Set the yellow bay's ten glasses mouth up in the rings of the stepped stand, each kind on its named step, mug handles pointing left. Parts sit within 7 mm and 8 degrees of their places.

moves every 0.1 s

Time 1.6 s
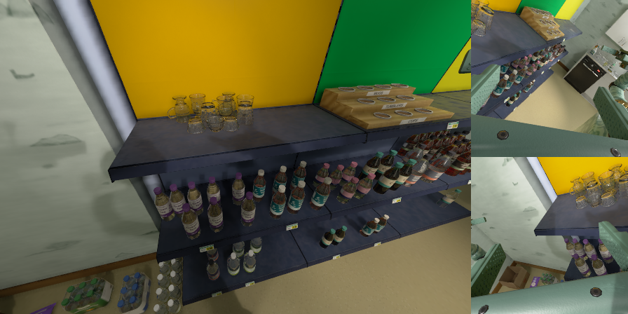C537 R548502285425520563566527570110e638543245 L438508282582516554556462426110e374569258

hold
R500498499 L500498500
R500494499e500495500 L500494499e496494491
R500488499e500489500 L500488499e494488485
R500483499e500484499 L500483498e495483485
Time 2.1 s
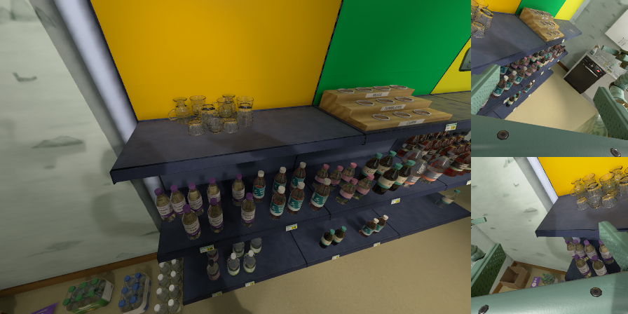C537 R548501285425520563566527570110e638544245 L438508282582516554556462426110e372569256

R500479499e500479497 L500479498e496479487
R500475500e501474494 L500475499e495474487
R500474500e501473493 L500474500e495473488
R500475499e501475494 L500475500e496474490
R500478499e500477497 L500477500e498477492
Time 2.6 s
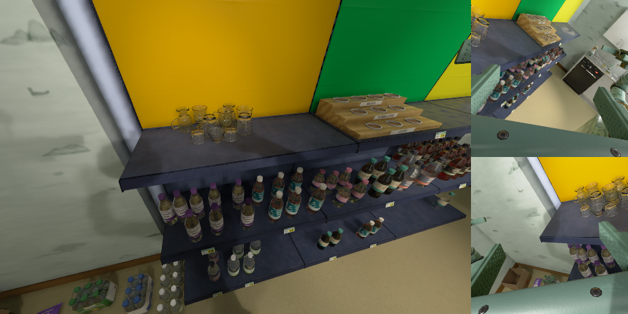C537 R548500287425520563566526570110e638542244 L437506284582516554556462426110e370568252

R500479500e500479499 L500478500e499479493
R500477501e500477498 L500477500e498477493
R500478500e500478498 L500478500e498478494
R500480499e500480499 L500481500e499480494
R500480500e500480499 L500480500e499480494
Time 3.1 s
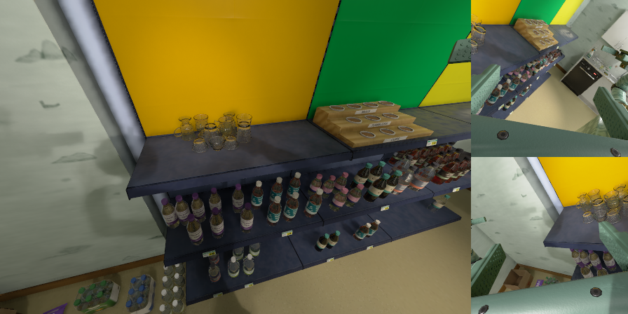C537 R547500289425520563566527570110e638542245 L437507286582516554556462426110e369567249

R500478501e500479499 L500478500e499478495
R500478500e500478499 L500478500e499478495
R500477500e500477498 L500478500e499477494
R500477500e500477499 L500477500e498476494
R500479500e500480501 L500479500e499478495
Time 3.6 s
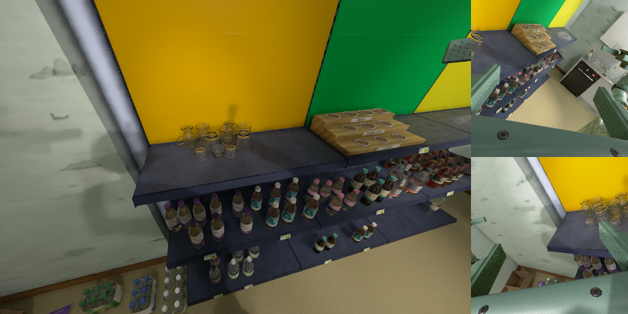C537 R547500290425520563566527570110e638541245 L437507287582515554556462426110e368565247

R500480500e500480500 L500480500e499479496
R500481500e500481500 L500480500e499480496
R500480500e500480500 L500480500e499479495
R500481500e500482503 L500481500e499481495
R500485500e499488507 L500485500e501485496
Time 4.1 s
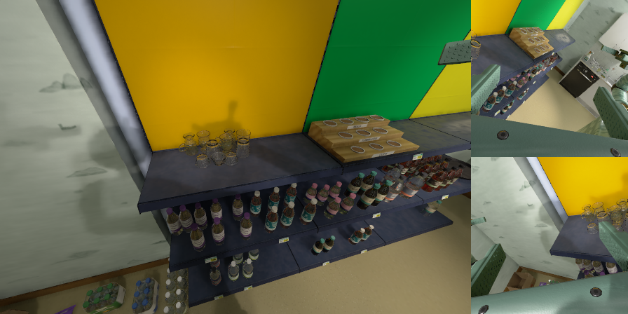C537 R547501291425520563566526570110e638542246 L437507287582515554556462426110e367566246

R500491500e499493506 L500491500e501491496
Re500497503 Le500496496
hold
hold
hold
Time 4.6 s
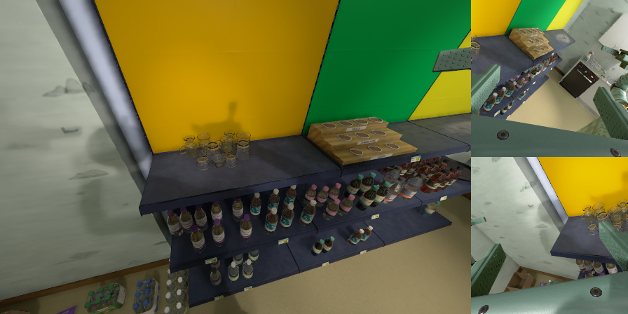C537 R547502291425520563566526570110e638544248 L437509287582516554556462426110e367567244

hold
hold
B502496501
B505489502
L502499501 B508480504
B511473505
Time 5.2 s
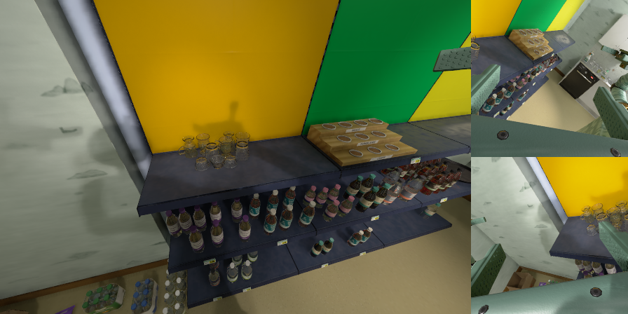C537 R547502291425520563566526570110e639543248 L437509287583515554556462426110e369567245

B515466507
B518459508
B520453509
B522449510
B524444512
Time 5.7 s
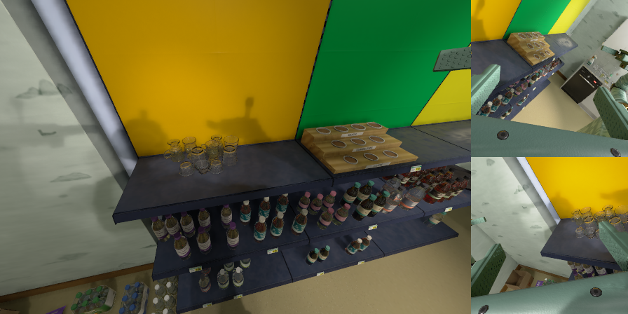C537 R547502291425520563566526570110e638543248 L437509287582515554556462426110e368567244

B526440512
B527437512
B528436513
B528435514
B529434513
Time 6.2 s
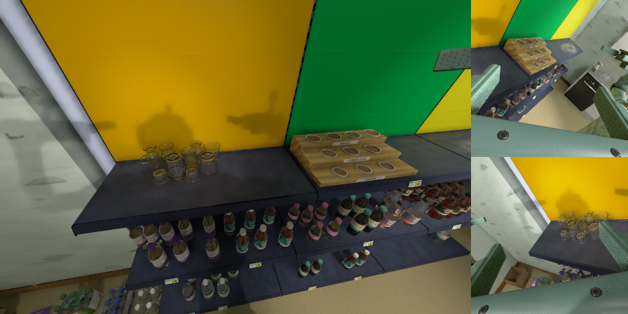C537 R547502291425520563566527570110e638543248 L437509287582515554556462426110e367567244

B528435513
B527436513
B526439512
B525443511
B523448510
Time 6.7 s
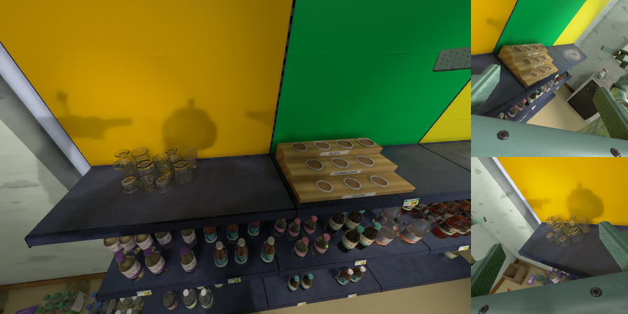C537 R547502291425520563566527570110e640543250 L437509287582516554556462426110e369567245

B520452510
B518458509
B515465507
B512472505
B509479504
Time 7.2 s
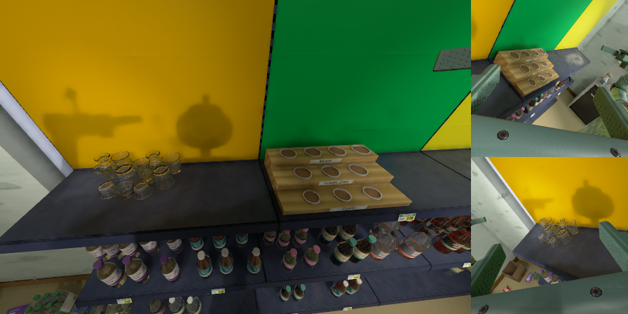C537 R547502291425520563566527570110e637543247 L437509287582516554556462426110e366567244

B506486503
hold
hold
hold
hold
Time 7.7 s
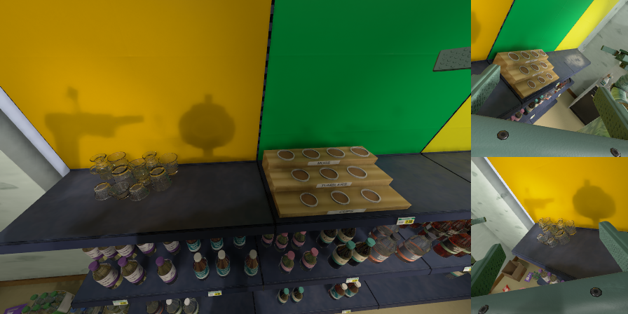C537 R547502291425520563566526570110e638544248 L437509287582515554556462426110e367567244

hold
hold
hold
hold
hold
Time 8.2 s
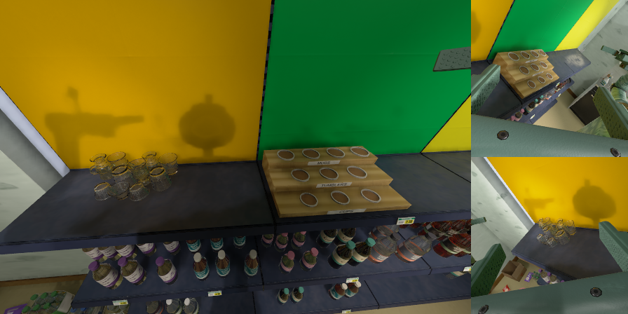C537 R547502291425520563566527570110e638543248 L437509287582516554556462426110e367567244

R500510508500500498500 L492511510500497502500
R502522518499501496500 L486522521499493505500
R503530526498501494500 L482530530498491507500
R503534529498502492500 L478533533498490508500
R503536530499502492500 L476535533498489509500
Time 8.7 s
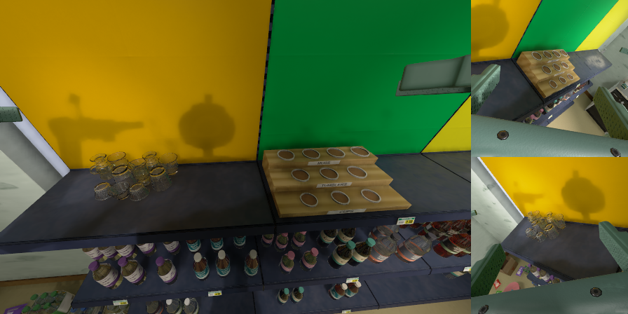C537 R548514300428527563569522569110e636551252 L430521298574523563567466434110e369573240

R504536529499502492500 L476535533499489509500
R504536529498502492500 L476535533499489509500
R504536530498502492500 L476536533498488509500
R504536530498502492500 L476535533498488509500
R504536530498502492500 L476535534498489509500
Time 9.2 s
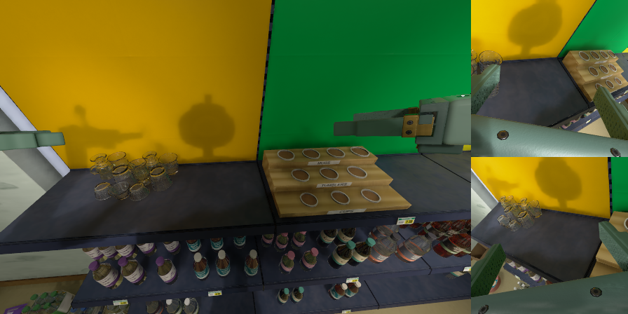C537 R550533316434539564573514567110e636556252 L417540316555536575583477450110e370577234

R504536529499502492500 L475535533499489509500
R504536529499502492500 L475535533499488508500
R504536530498501492500 L475535533499488508500
R505535530498502492500 L476534533498489509500
R504533528499502493500 L476533532498489509500e500500506
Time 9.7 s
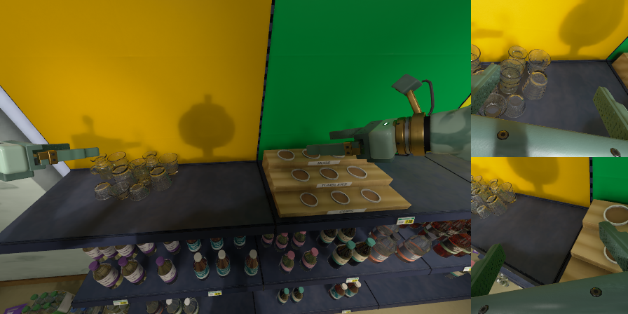C537 R552551331441549564576507565110e635557256 L406557332536544582593488466110e370577233

R504531526499502493500 L477530529499489508500
R503526521499501494500 L481525524499491506500
R503520516499501496500 L485520518499493505500
R502511509 L491511510500496503500
R501503503500501499500
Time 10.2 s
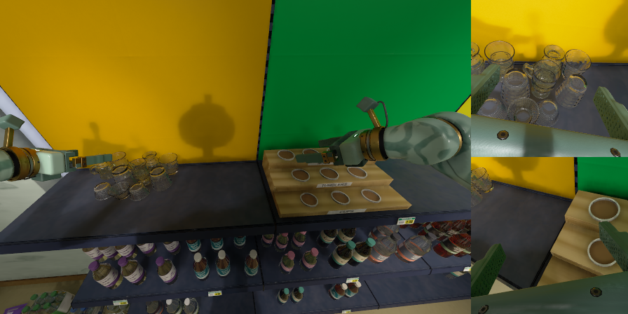C537 R554565342447556564577500563110e631563261 L396571345517549585598500480110e370578236

L500499500
hold
hold
hold
hold
hold
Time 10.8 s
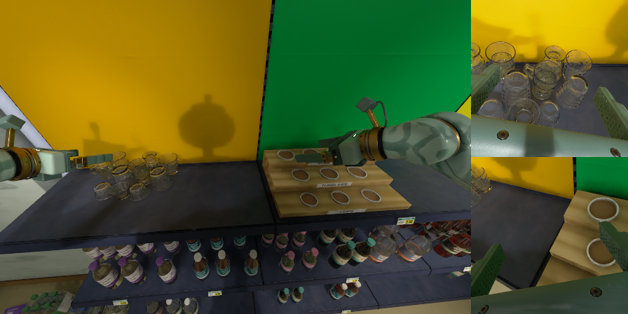C537 R554565342448556564578500563110e631563262 L396571345517549586598500481110e370578236

hold
L500504504499504501477
R500499500 L500510510498509501500
L500515514497513502500
L499516515497516502500
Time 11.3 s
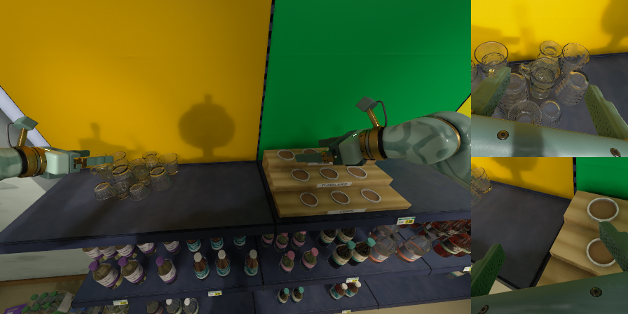C537 R554565342448556564578500563110e631563262 L396576350528552581594501467087e370577240

L499516515496516502500
L499517515496516502500
L499517515497516503500
L499516515497516503500
L499516515497516503500
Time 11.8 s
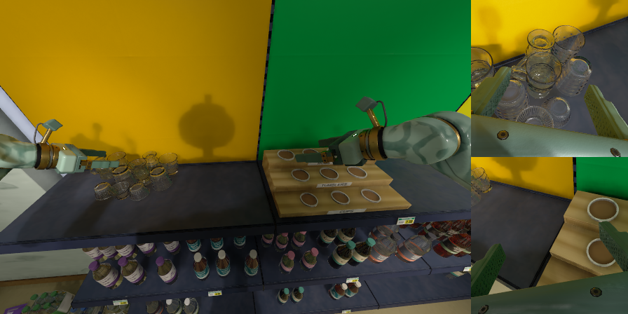C537 R554565342448556564578500563110e631563262 L395585358548559565580501440087e373574252

L499516515496516502500
L499515513497515502500
L499514512497513503500
L499512510498510503500
L499509507498508502500
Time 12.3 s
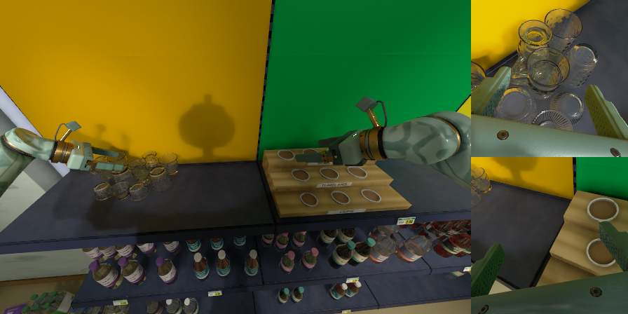C537 R554565342448556564578500563110e631563262 L395593365560564549563500422087e379570268

L499505503499505501500
L500501501
hold
hold
hold
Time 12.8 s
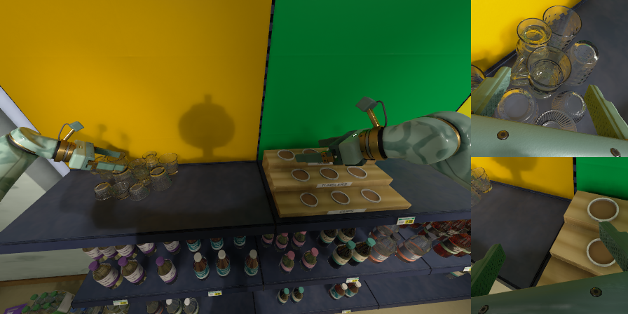C537 R554565342448556564578500563110e631563262 L395594366561565546561500420087e380568271

L506507505
L514515510
L518519514
L518518514
L515515511
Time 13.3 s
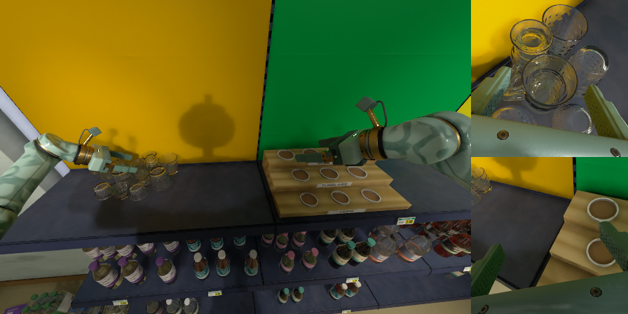C537 R554565342448556564578500563110e631563262 L402602371561565546560500420087e385571275

L512512508
L508509506
L507507505
L504504503
L502501501
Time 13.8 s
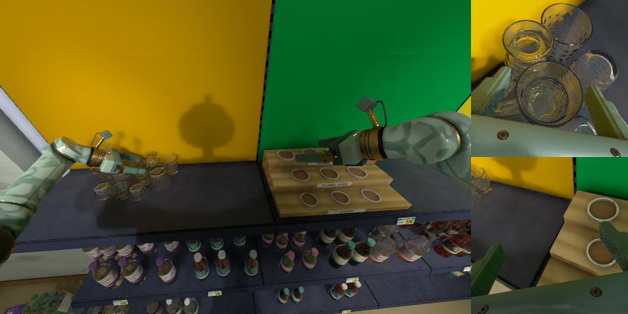C537 R554565342448556564578500563110e631563262 L406606374561565546561500420087e389573278

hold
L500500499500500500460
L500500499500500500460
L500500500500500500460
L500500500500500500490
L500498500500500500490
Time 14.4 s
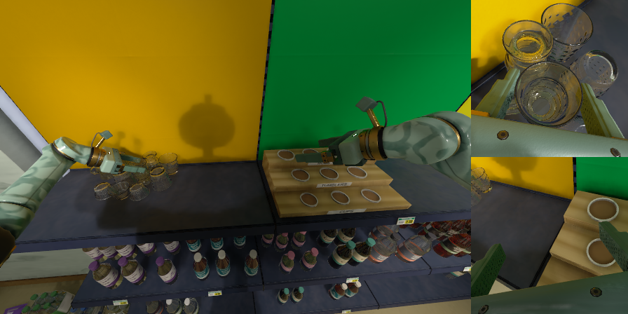C537 R554565342448556564578500563110e631563262 L406606374560565546561500420068e389573278

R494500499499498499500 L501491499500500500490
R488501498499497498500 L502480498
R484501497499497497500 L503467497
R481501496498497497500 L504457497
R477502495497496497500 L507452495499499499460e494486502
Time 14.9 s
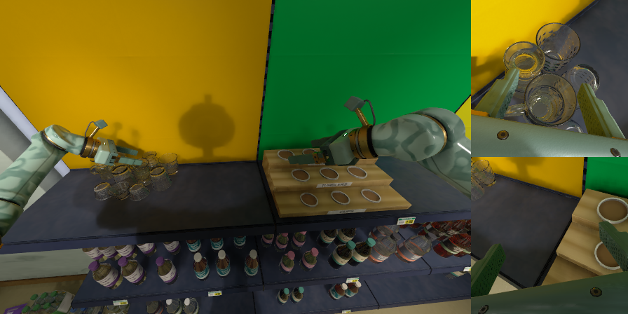C537 R547565342447559561575499566110e628564268 L407593373560565547561501421069e386569277

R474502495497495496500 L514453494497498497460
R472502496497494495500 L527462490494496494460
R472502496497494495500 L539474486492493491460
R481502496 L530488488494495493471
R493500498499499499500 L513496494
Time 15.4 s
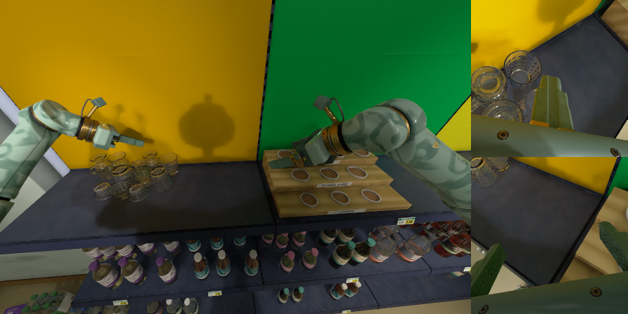C537 R535567340447566553569497573110e619565281 L420576369562563546566488426000e384568276

hold
hold
L498501499500500500540
L489507497501501501540
L477513495503503503540
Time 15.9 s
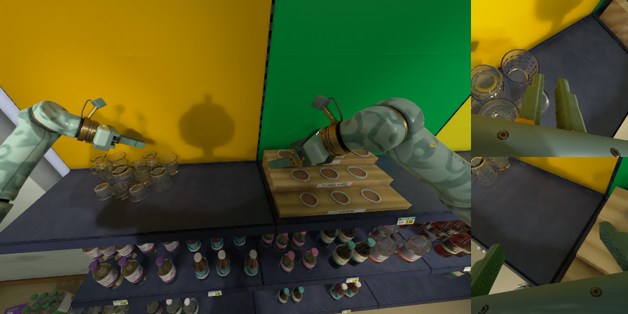C537 R534567340447566553568497573110e619565281 L419577368563563545566487426030e383568275

L468519493504504504540
L464523492504504504538
L464523492504504504500
L468520493503503503500
L474516494503502503500
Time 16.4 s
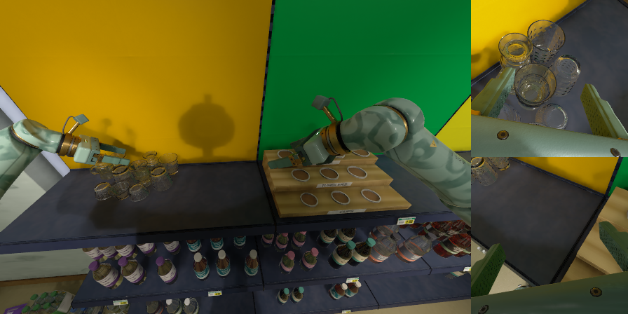C537 R534567340447566553568497573110e619565281 L403588364562564545562496421078e379568269

L480513495502502503500
L488507497
L496502499
hold
hold
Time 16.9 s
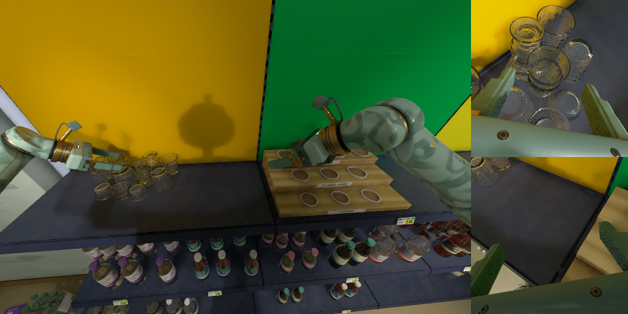C537 R534567340447566553568497573110e619565281 L396592363561565545560500420078e379568268

hold
hold
L500499499
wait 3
L507507505501501500500
L514515511
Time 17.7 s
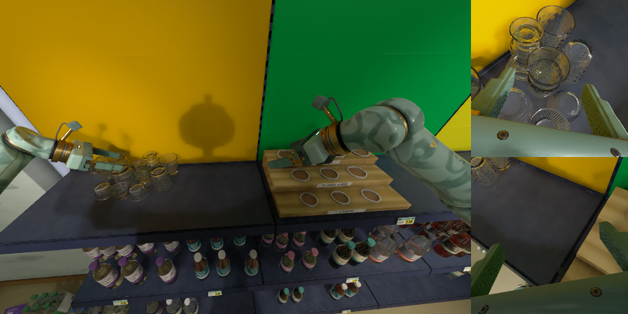C537 R534567340447566553568497573110e619565281 L397593364561565545559500420078e379568269

R500500500 L518519514
L518518514
L515515511
L511511508
L508509506
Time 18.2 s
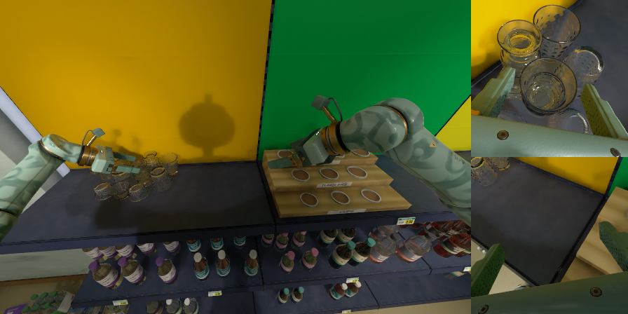C537 R534567340447566553568497573110e619565281 L405602370562565545559500419078e385572274

L508508505
hold
L502501501
hold
L500499499500500500460
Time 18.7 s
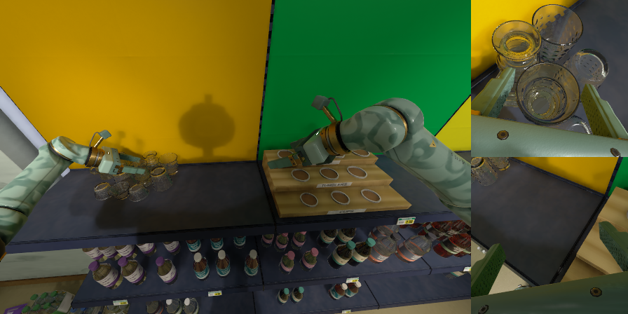C537 R534567340447566553568497573110e619565281 L407604372561565545559500419078e386573276

L500499499500500500460
L500500500500500500460
L500500500500500500490
L500500499500500500490
L500500499500500500490
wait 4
R496499498500499499500 L500490500
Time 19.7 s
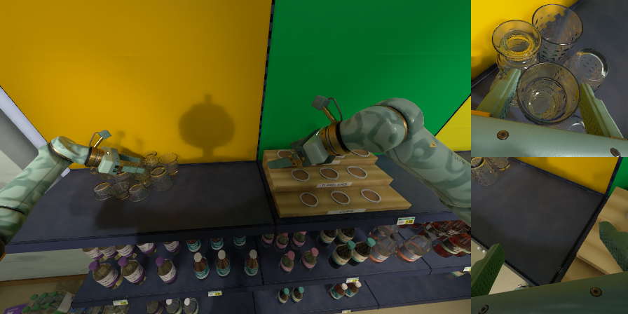C537 R534567340447566553568497573110e619565281 L407604372561565545559500419067e386573276

R491499497499499498500 L499480500
R489500496499498498500 L499466500
R488500496499498499500 L500455499500499500500e495485503
R487499495498498498500 L506449497499498499500
R486499494498497498500 L514450494497497497500
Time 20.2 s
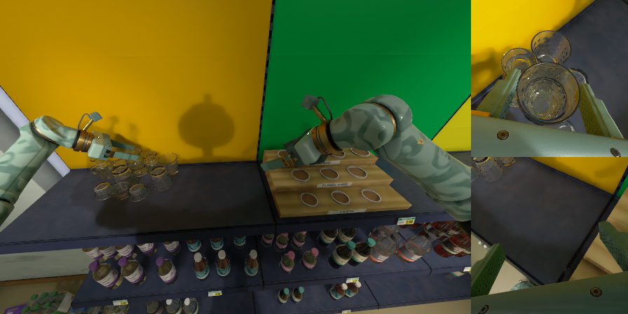C537 R528567338448569549566496575110e615564286 L408586371561565546561499420067e384567276

R484499494498497497500 L527461489494495494500
R481500494498497497500 L539473483491492491500
R480499493498497497500 L547484480489491489500
R480499493498497497477 L549491479489491489500e504518495
R480499493498497497500 L549496479489490489500
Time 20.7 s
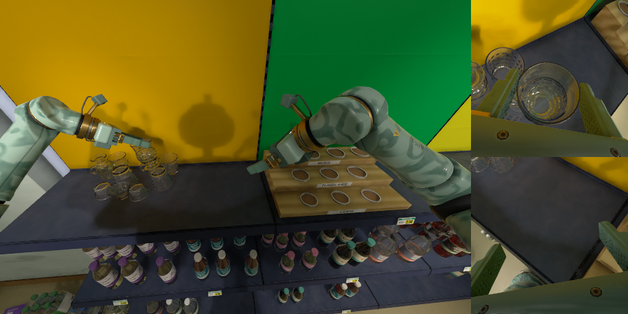C537 R518567335449574544561496579106e607561294 L428573363564563544570477432067e383569274

R481500494498496497500 L549499480489490489500
R481500493498496497500 L549500480489490488500
R481499493497497497500 L549501480488491488500
R481499494498497497500 L549501480488490489500e517521504
R482499494498497497500 L549501480488490489500
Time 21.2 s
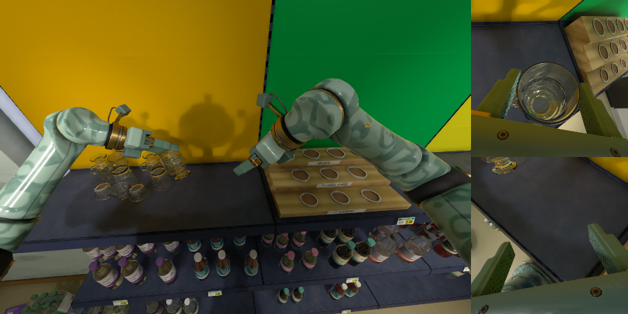C537 R508567332451579537556496583087e598558302 L454573352568559544573451453067e389580274

R484499494498497498500 L549501480489490489500
R486499494498498498500 L548500480489490489500
R488500495499498498500 L547500480489491489500
R489499496499498498500 L544500481489491490500
R489499496499498498500 L537500484490492491500
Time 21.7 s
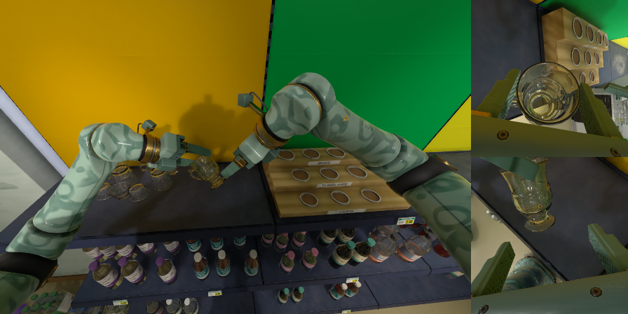C537 R500567330453582533552496585087e590554306 L479573342571554546568430479067e401589277

R490499496499498499500 L529500488493494493500e522513504
R493499497 L517500492496497496500
hold
R500500500
hold
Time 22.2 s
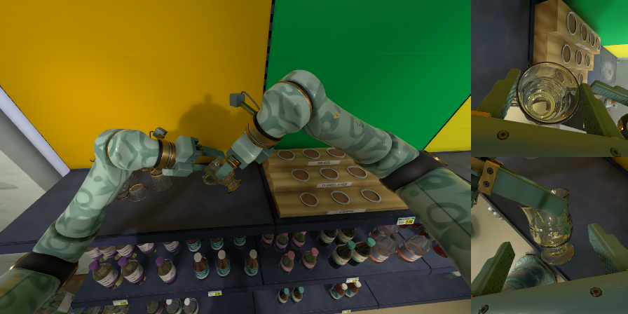C537 R497566329453583531551496586087e587554307 L487573338571553546564424488067e407592278

L500499500500500499500
L500499500
R497506501499500499500
R491518505
R487526508499501499500
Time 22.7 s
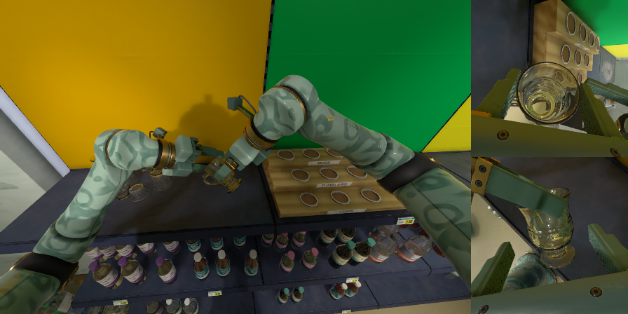C537 R496569330454583530551497586087e586555307 L487573339572553546564424488067e407592278

R486526509
R488522508499500500500
R490518506e492515499
R494512503
hold
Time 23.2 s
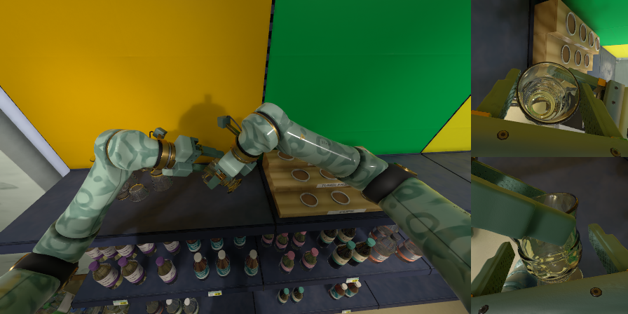C537 R490581334454584529551498586087e581562307 L487573339572553546564424488067e407592278

hold
R500499499
R500499499500500500460
R500499499500500500460
R500499500500500500460
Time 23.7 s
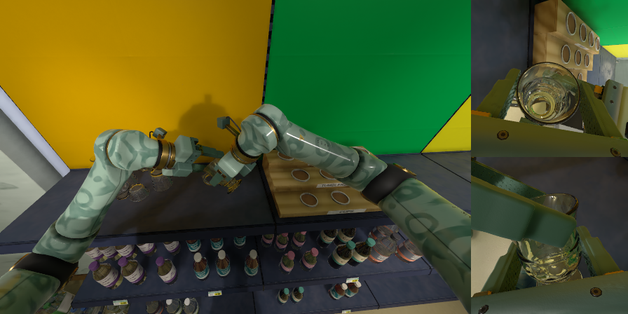C537 R490581334454584529551498586062e581562307 L487573339572553546564424488067e407592278

R500499499500500500460
R500500499501500500490
R500500499501500500490
R500500499500500500490 L500500499500500500518
hold
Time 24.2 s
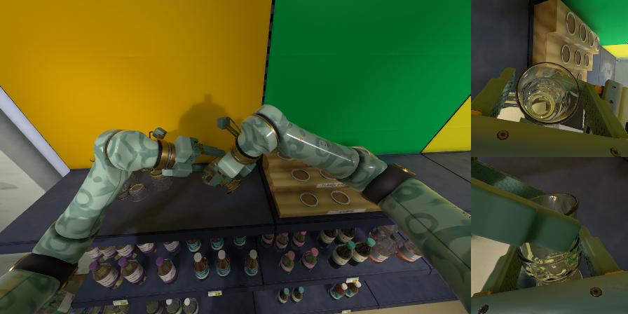C537 R490582334454584530551497586062e581562307 L487573339572552546564424487085e407592278

hold
hold
R503498502501500501500 L495495496
R508498506501499503500 L485488489
R515499512502499506500 L473484486500501502500
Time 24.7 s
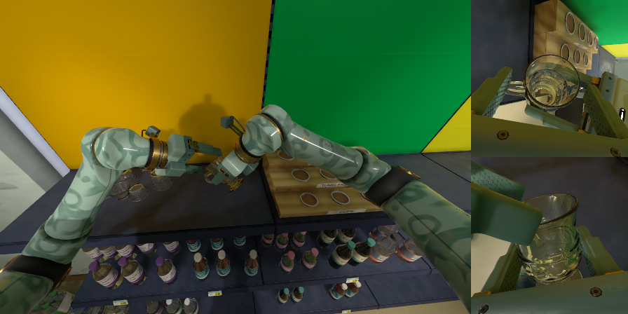C537 R492581336451582530550498586062e583563306 L483570336572553546564424487085e404591277

R523500519504498509500 L463484489501502504500
R530499524506498511500 L458491500503504507500
R535499529506498513500 L456503515504506511500
R538499531506497514500 L456512525505507513500
R539499532507497514500 L457515529506507514500
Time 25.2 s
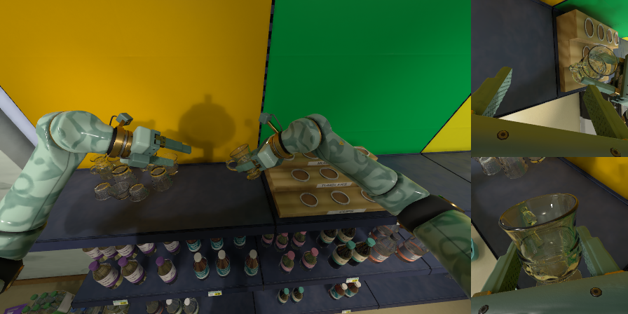C537 R509581350433566535546500589062e599573295 L460571342566562543574438476085e390582273

R538498532507498514500 L457515529506507514500e488484499
R538498531507498515500e514517480 L456514528506507514500
R539498530507497515500e508516483 L457515528506507514482
R539499530507497514500 L457515529506507514500
R538498531506497514500 L457514529506507514500
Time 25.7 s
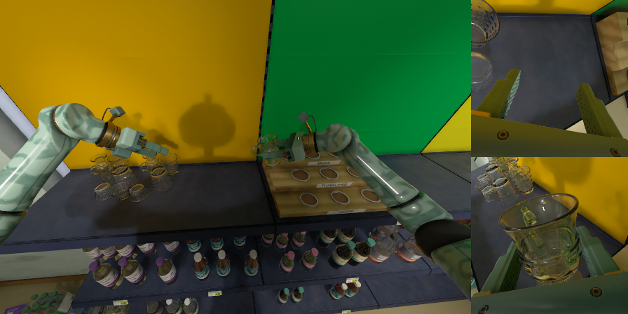C537 R528580365418543538542501591062e606581285 L440578356556571542582459461067e385573274

R538499531506497514500 L457515529506507514500
R538498530507497514500 L457515529506507514500
R539498530507498514500 L457514529506507514500
R535499529506498513500 L459513528506506514500
R528503527505498510500 L461513527506506514500
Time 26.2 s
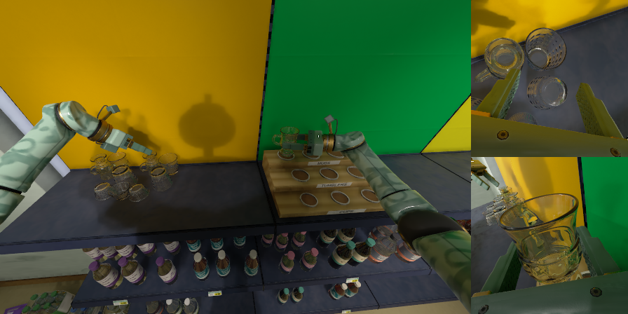C537 R550580383408514536536501593062e600580290 L414587373541580544583487445067e386564279

R518508524504499506500 L465512524505505512500
R507512519502500503500 L472509519504504509500
R500510512 L482506512503503507500
R499504504 L493502505
hold
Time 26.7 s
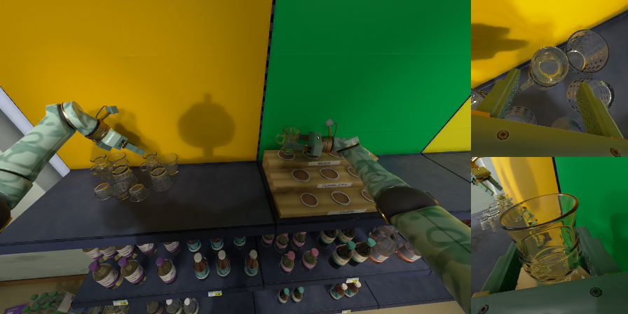C537 R553584391407508536536500593062e591572299 L404591381534582545580500440067e390560285

hold
hold
hold
L499500500
R499499499 L499500500
